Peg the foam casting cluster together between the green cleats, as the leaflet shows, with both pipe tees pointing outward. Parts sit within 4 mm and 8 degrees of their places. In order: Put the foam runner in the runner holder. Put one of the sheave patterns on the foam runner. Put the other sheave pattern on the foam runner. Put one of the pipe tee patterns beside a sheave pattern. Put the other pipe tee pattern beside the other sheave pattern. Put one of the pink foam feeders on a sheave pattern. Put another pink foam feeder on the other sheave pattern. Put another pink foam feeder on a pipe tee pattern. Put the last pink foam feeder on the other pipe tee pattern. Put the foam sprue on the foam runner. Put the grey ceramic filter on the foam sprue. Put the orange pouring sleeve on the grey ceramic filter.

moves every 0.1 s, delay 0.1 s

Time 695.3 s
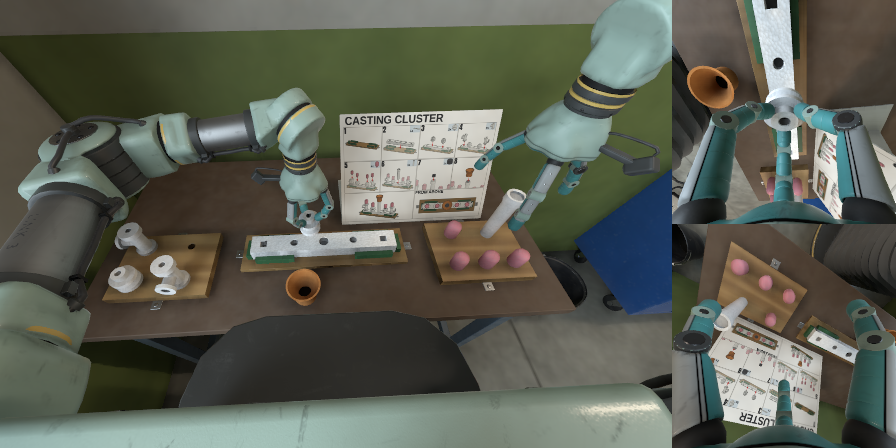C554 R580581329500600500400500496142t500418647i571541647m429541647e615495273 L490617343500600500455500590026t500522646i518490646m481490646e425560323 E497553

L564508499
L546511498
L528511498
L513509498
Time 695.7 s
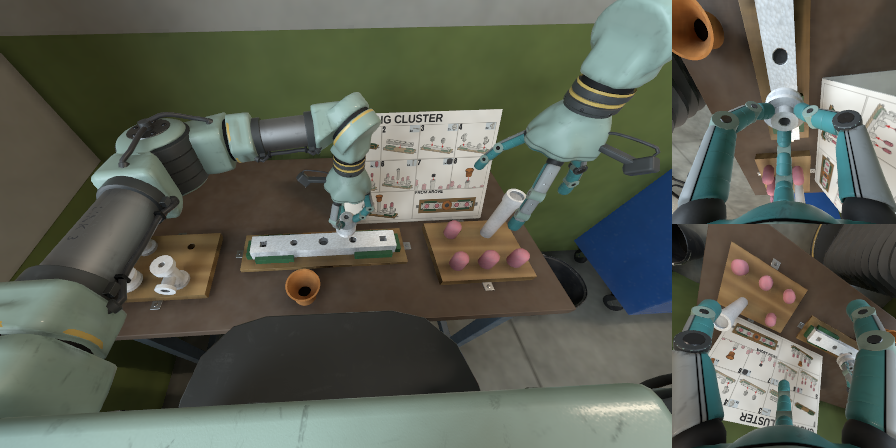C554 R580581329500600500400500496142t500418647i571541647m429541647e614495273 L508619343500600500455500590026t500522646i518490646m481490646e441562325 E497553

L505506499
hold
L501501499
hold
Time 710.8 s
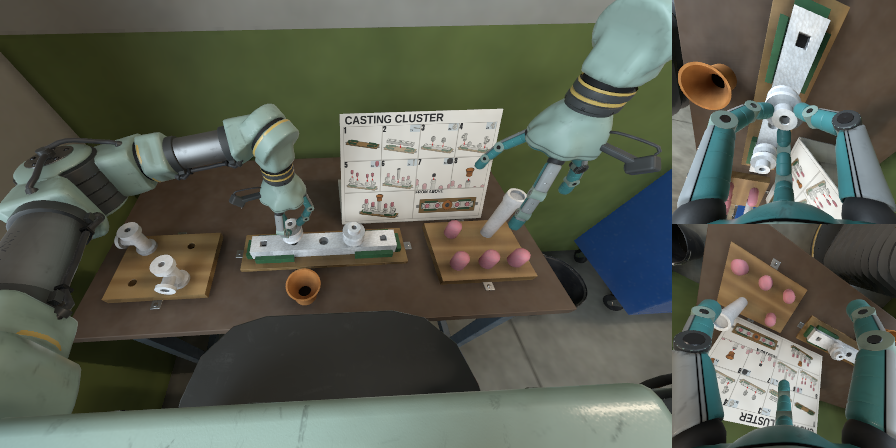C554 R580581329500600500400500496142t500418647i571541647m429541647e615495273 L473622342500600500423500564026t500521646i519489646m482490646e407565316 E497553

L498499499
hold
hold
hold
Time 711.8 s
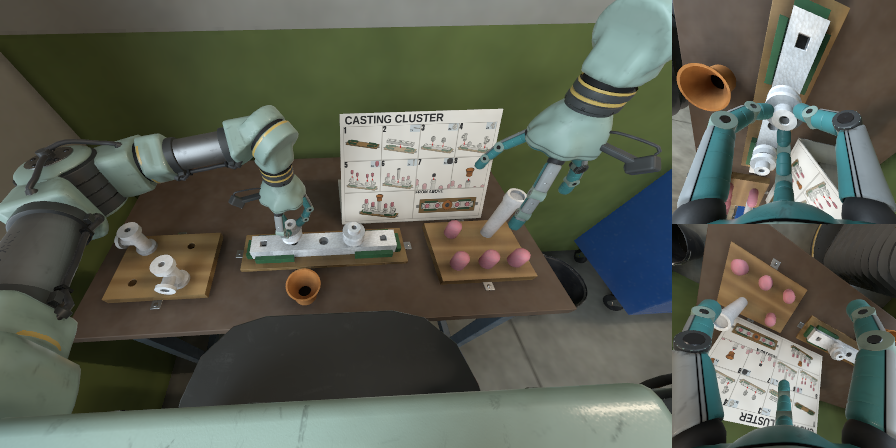C554 R580581329500600500400500496142t500418647i571541647m429541647e615495273 L472623342500600500423500564026t500521645i518489646m482489646e407566316 E497553

L499507499
L499507498
L499507499
L499507499
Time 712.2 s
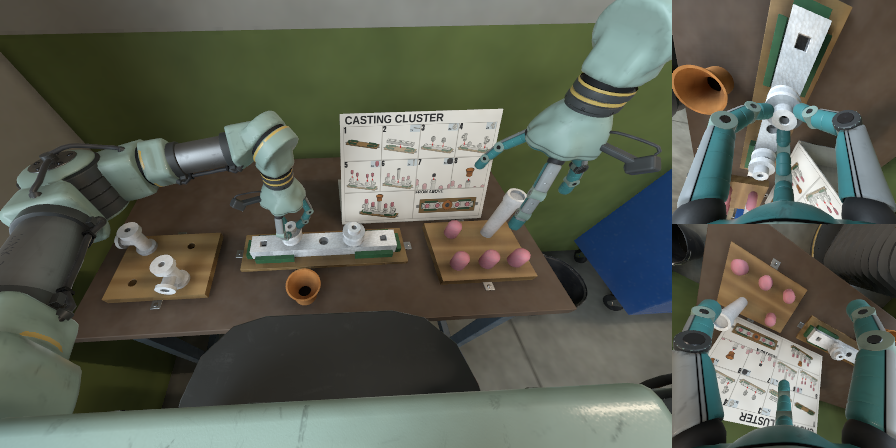C554 R580581329500600500400500496142t500418647i571541647m429541647e615495273 L472625342500600500423500564026t500521646i518489646m482489646e407567316 E497553

L499507499
L499507499
L499506499
L499505499
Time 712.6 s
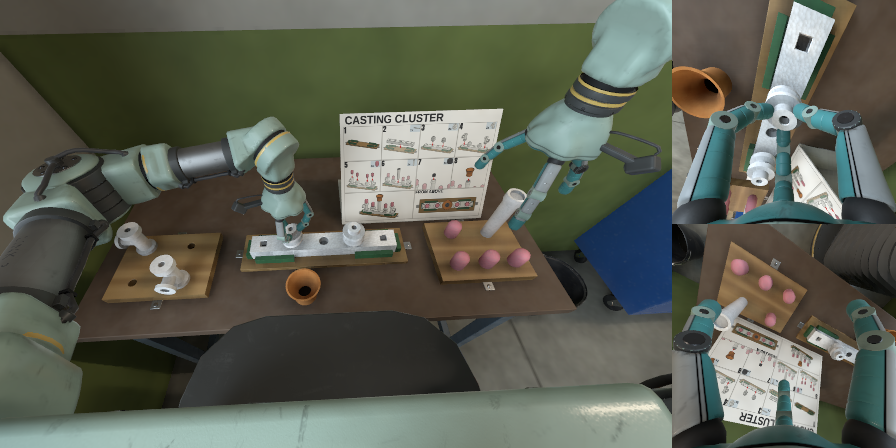C554 R580581329500600500400500496142t500418647i571541647m429541647e615495273 L472628342500600500423500564026t500521646i518489646m482489646e407569315 E497553

hold
hold
hold
Lt500499499i498501499m502501499
L499499498t500499500i500500501m500500501
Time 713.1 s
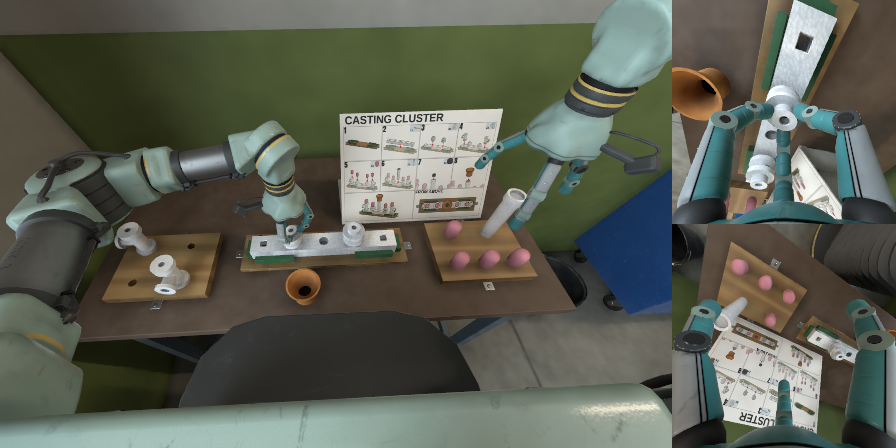C554 R580581329500600500400500496142t500418647i571541647m429541647e615495273 L472629342500600500423500564026t500521645i518489646m482489646e407570316 E497553

L499498498t500502500i501499500m499499500
Lt500503500i502499500m497499500
L499498499t500504500i503498500m496498500
Lt500508500i507496500m492496500
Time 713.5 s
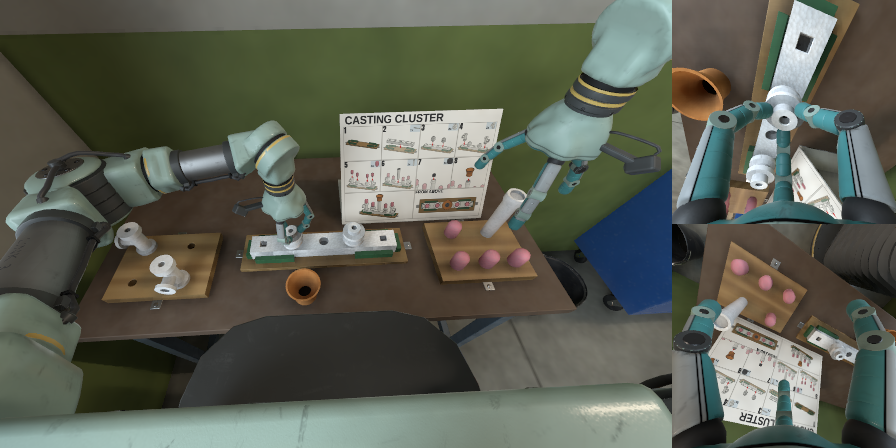C554 R580581329500600500400500496142t500418647i571541647m429541647e615495273 L472629342500600500423500564031t500524646i520488646m480488646e407570315 E497553

hold
L500498499t500505501i505497500
Lt500503501
Li502499501m498499501
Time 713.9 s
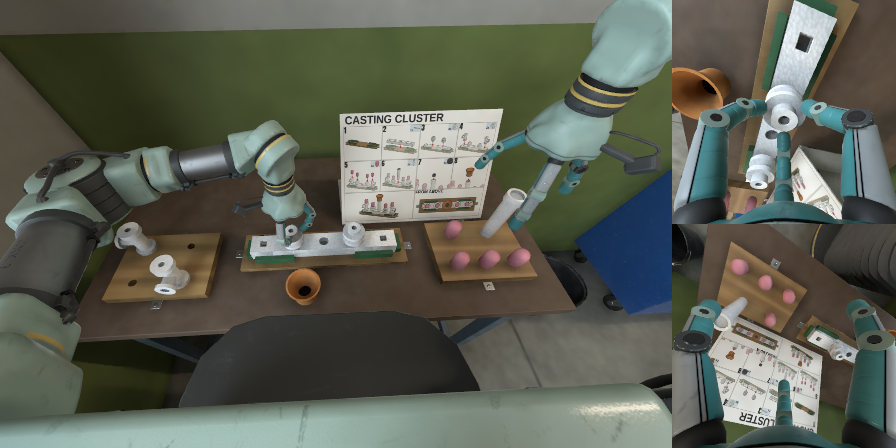C554 R580581329500600500400500496142t500418647i571541647m429541647e615495273 L472629342500600500423500564046t500531647i526484646m473484646e407570315 E497553

hold
Li501500500m499500500
L499498499
L499493499
L497487498
L489480495
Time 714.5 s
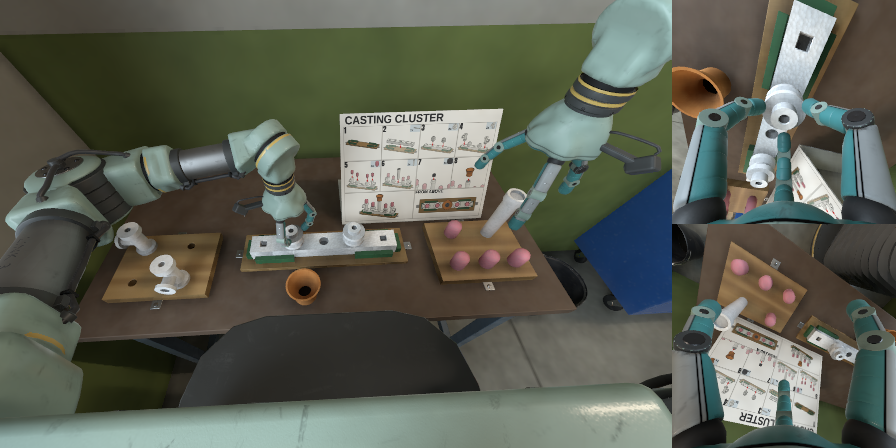C554 R580581329500600500400500496142t500418647i571541647m429541647e615495273 L472627342500600500423500564047t500532647i527484646m472484646e407569316 E497553

L479476492500502500500t500504500i504498500m496498500
L462477486500512500500t500508500i507496500m493496500
L448480481500523500500
L437484477500531500500
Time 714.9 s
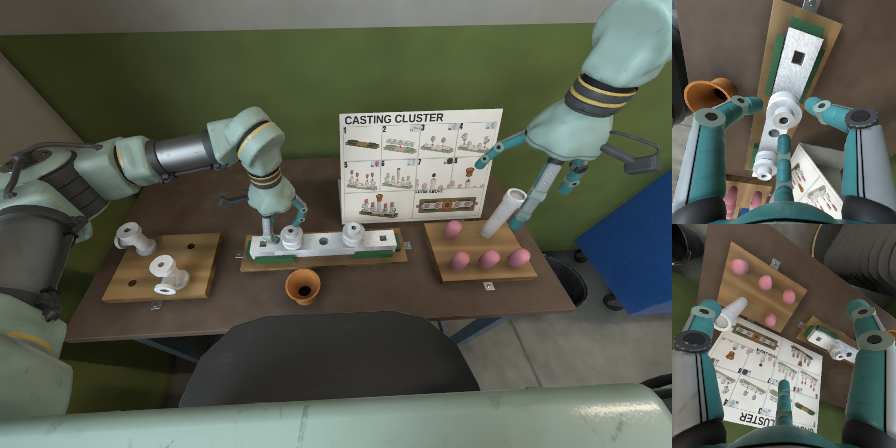C554 R580581329500600500400500496142t500418647i571541647m429541647e615495273 L463621339500600500430500571060t500538647i533481646m467481646e398563312 E497553

L432488475500534500500
L430490475500533500500
L430492474500532500500
L430492475500531500500
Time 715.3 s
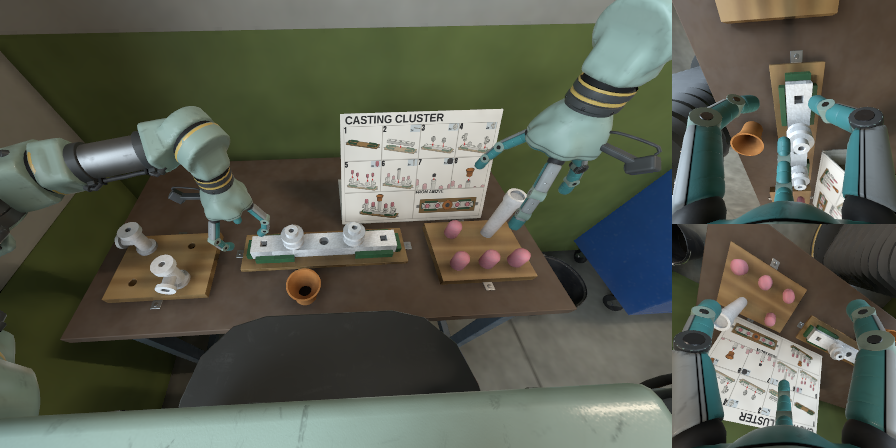C554 R580581329500600500400500496142t500418647i571541647m429541647e615495273 L442618332500600500459500591063t500540647i534480646m466480646e380557298 E497553

L430493474499532501500
L430494474499534501500
L431496474499536501500
L435500476500532500500
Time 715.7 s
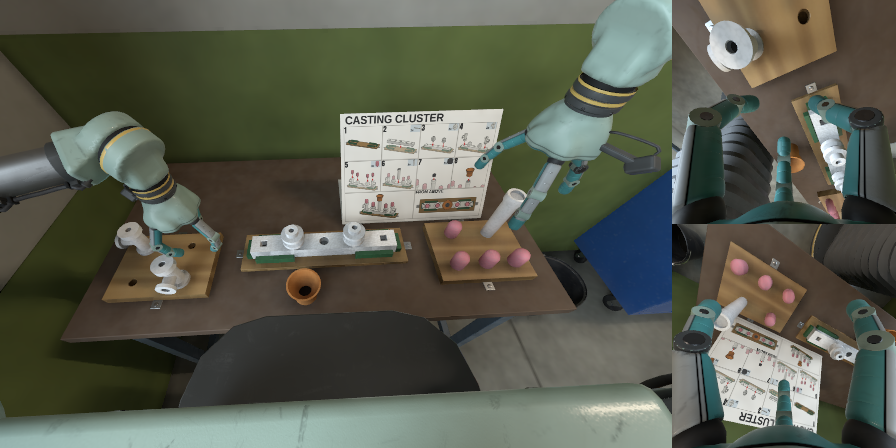C554 R580581329500600500400500496142t500418647i571541647m429541647e615495273 L420616325500600500493500600063t500540647i534480646m466480646e366553280 E497553

L442504478500526500500
L458507484500516500500
L473508490
L487507495
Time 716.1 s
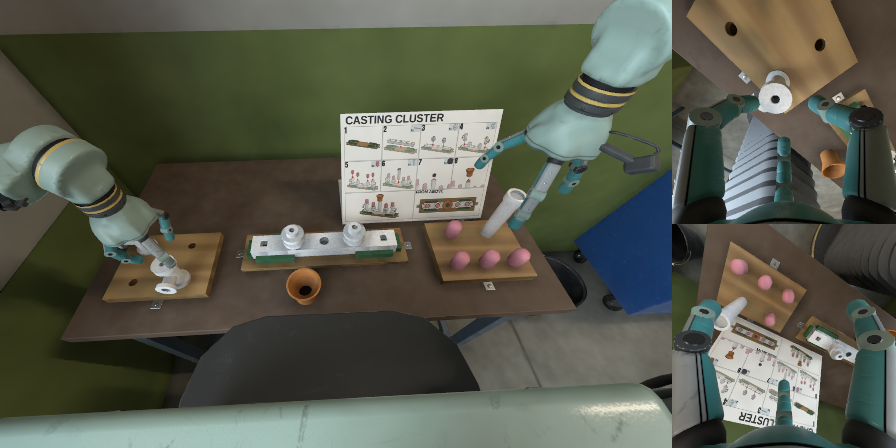C553 R580581329500600500400500496142t500418647i571541647m429541647e616495274 L405618320500600500516500599063t500540647i534480646m466480646e359552267 E497553

L494505497
hold
L499501498
hold
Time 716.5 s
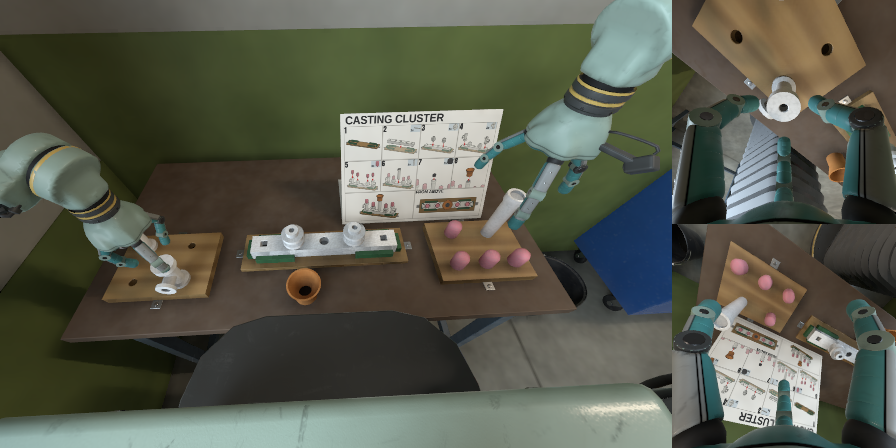C554 R580581329500600500400500496142t500418647i571541647m429541647e615495273 L403619319500600500517500599063t500540647i534480646m466480646e358553265 E497553

hold
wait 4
L502498499
hold
hold
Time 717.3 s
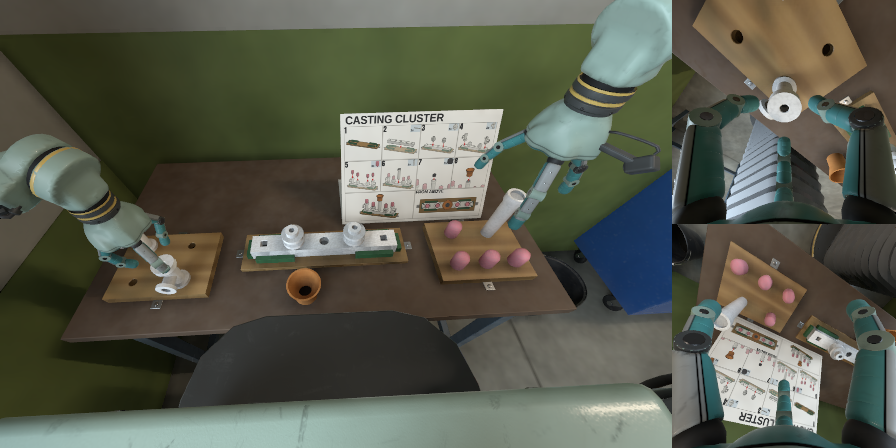C554 R580581329500600500400500496142t500418647i571541647m429541647e615495273 L403620319500600500516500599063t500540647i534480646m466480646e358553265 E497553

L501499499500501500500
hold
hold
hold
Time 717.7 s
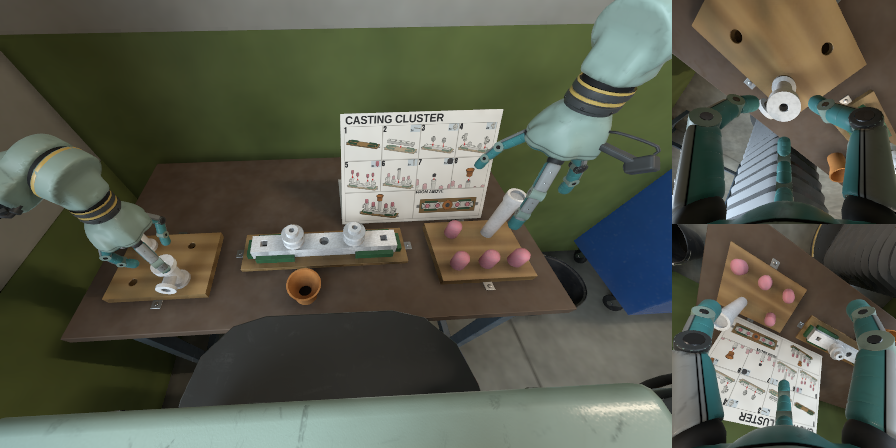C554 R580581329500600500400500496142t500418647i571541647m429541647e615495273 L403620319500600500517500599063t500540647i534480646m466480646e359553265 E497553

L500502499
L500507499
L500514499
L500520499t500496500i497502500m503502500
L500520499t500488500i490506500m510506500
